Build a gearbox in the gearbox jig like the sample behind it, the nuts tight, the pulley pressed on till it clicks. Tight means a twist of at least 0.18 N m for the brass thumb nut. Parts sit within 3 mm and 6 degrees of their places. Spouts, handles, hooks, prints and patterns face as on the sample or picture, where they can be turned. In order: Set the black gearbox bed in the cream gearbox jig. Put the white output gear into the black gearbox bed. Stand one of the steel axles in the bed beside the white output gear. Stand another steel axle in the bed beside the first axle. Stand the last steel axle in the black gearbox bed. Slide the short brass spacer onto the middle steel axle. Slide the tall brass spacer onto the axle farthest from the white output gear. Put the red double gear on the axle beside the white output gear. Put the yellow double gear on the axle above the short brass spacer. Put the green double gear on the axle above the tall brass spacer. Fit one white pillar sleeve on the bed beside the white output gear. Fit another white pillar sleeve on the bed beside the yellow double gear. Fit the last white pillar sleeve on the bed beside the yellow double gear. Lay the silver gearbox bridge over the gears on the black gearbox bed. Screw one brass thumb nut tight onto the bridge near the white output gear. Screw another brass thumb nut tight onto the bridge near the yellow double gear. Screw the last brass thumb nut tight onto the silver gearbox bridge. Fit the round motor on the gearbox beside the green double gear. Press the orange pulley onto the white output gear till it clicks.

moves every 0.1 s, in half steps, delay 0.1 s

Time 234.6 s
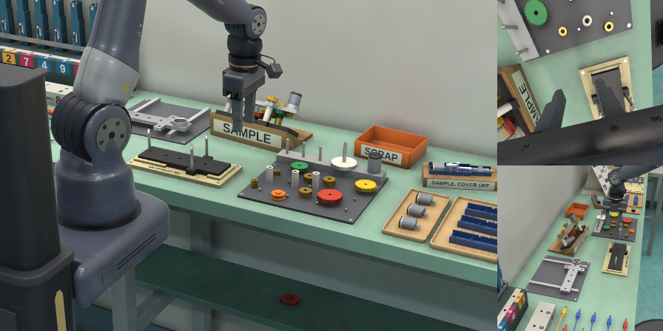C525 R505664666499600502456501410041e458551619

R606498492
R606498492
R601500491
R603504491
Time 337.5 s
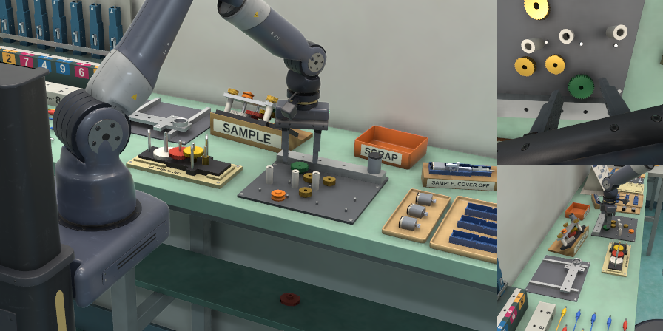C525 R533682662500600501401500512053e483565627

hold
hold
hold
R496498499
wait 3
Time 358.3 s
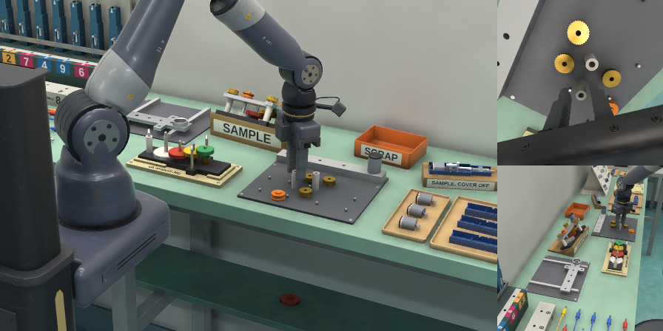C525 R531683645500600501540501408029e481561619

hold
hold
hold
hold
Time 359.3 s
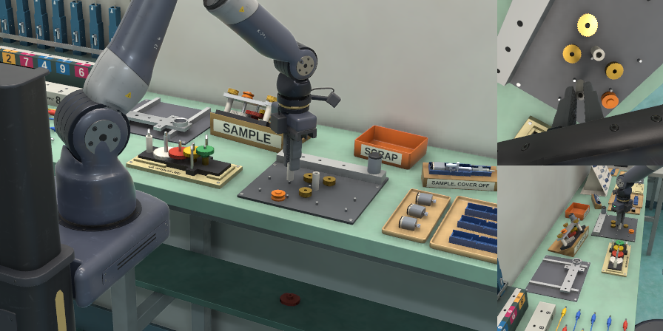C525 R527677647500600501548501412013e477559618

R418452549500466500500
R413454553501464502500
R411460553501464502500
R411464555500464500500
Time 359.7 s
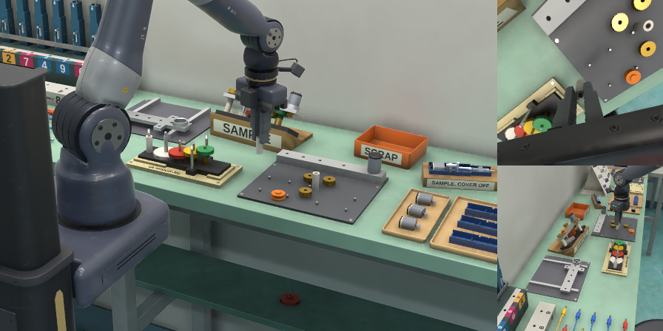C525 R509667658500600501570500428013e463552617

R411470555500464500500
R411474555501466502500
R427484545501472502500
R441494535501476502500
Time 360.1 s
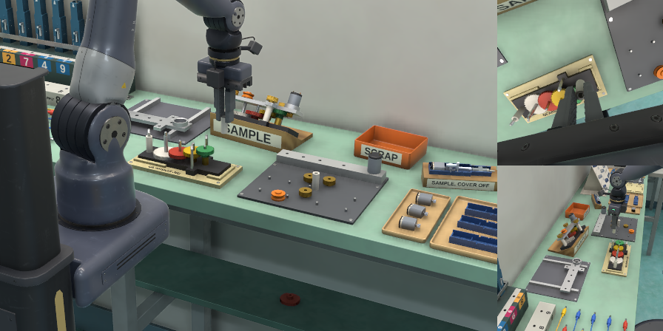C525 R490661670500600500586500448013e452549617

R466504520
R484508511
R495506504500500500500
R498502501
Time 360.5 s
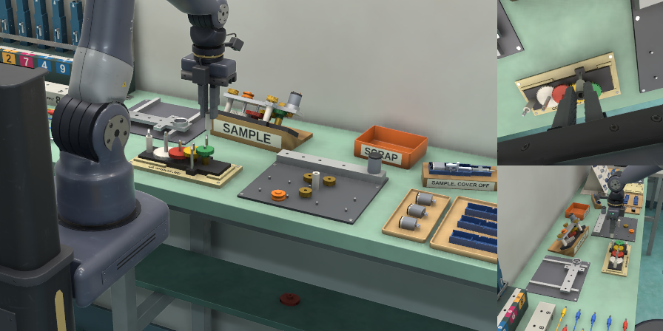C525 R483662674500600500589500455013e449549618

hold
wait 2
R499502496
R498506492
R495508491
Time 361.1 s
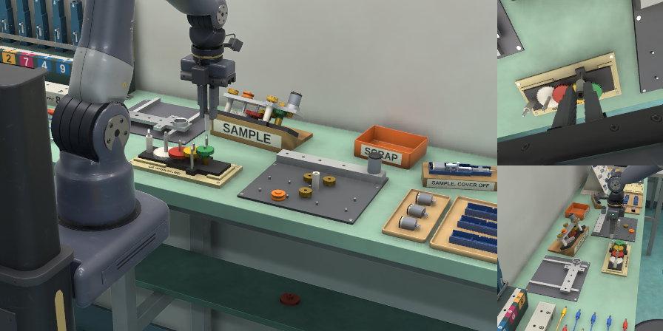C525 R483662674500600500589500455013e449549618

R496506493
R499506496
R499506498
R499506498
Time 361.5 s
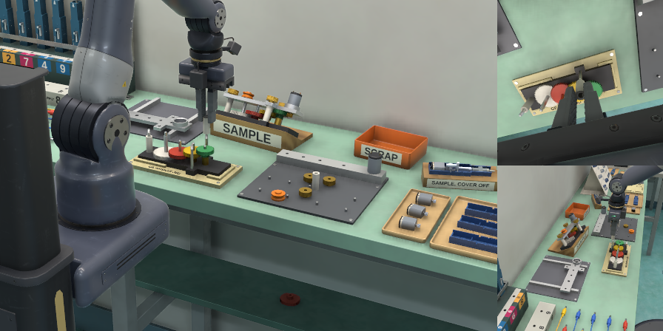C525 R482664672500600500589500455013e449549618

R500508500
R502510499
R499510498
R499510498
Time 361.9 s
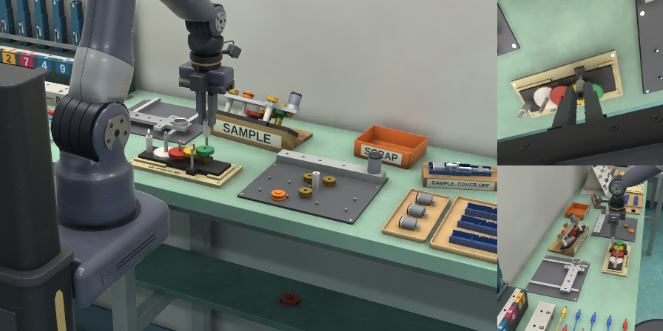C525 R482666672500600500589500455013e450549620

R500510500
R502510499
R499510498
R499512498
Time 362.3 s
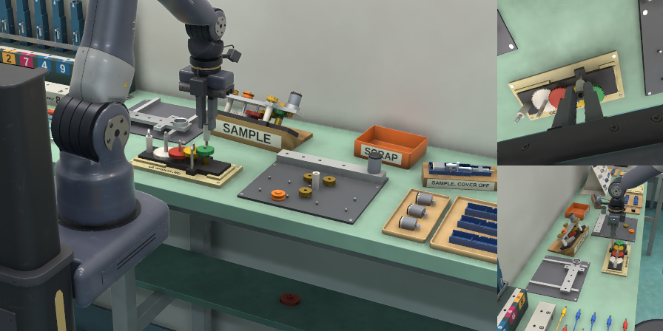C525 R482668672500600500589500455013e451550621

R500512500
R502510499
R499510498
R499510498
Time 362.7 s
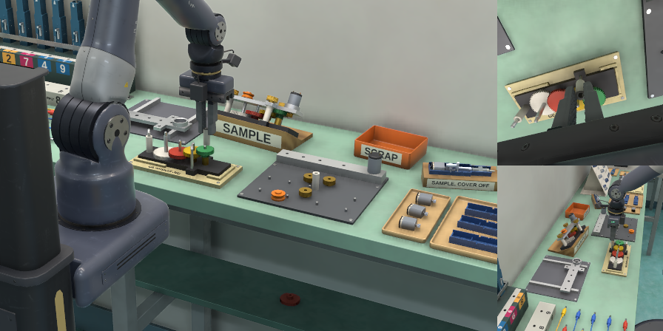C525 R482671672500600500589500455013e452551623

R499510498
R499512498
R499512498
R500510500
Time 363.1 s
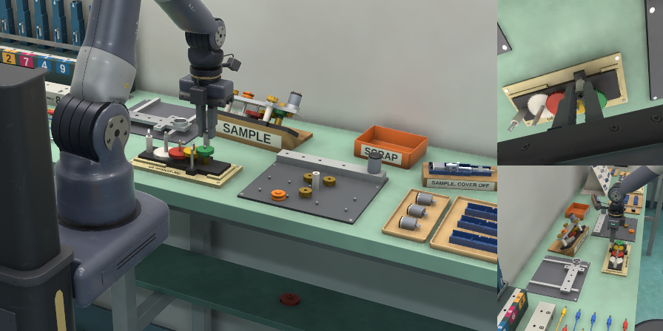C525 R482673672500600500589500455013e453551624

R500510500
R502510499
R499510498
R499510498
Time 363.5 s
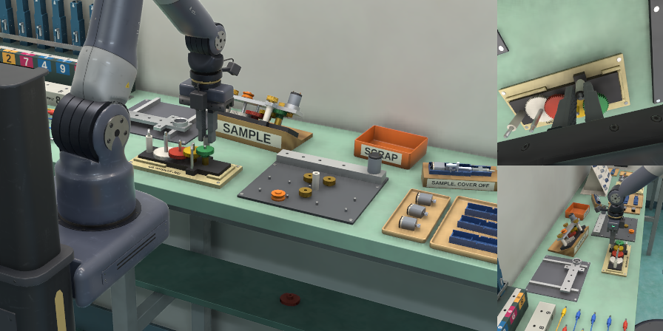C525 R482676672500600500589500455013e454552626

R499510498
R500508500
R500506500
hold
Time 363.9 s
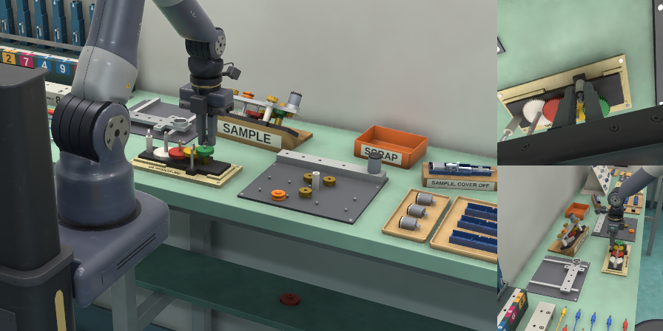C525 R482678672500600500589500455013e455553627

hold
R499500498501500502510
R499500498501500502509
hold
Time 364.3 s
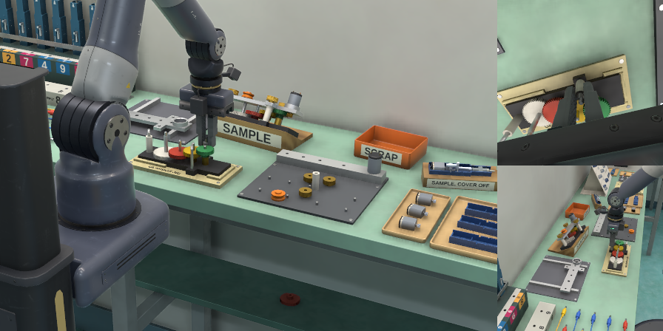C525 R482678672500600500589500455016e455553628

hold
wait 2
R502478499
R503454497
R518436489
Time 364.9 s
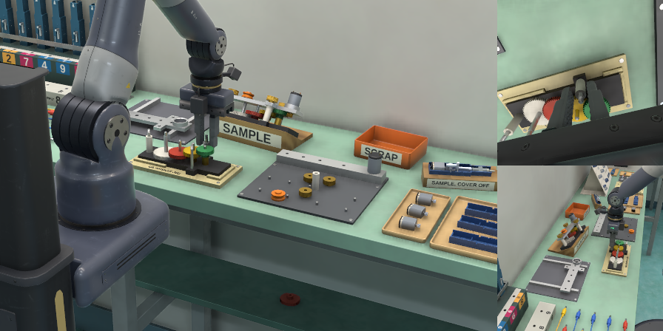C525 R482677672499600500589501455022e455553627

R538430479
R563446466
R580472458500500500506
R589492453
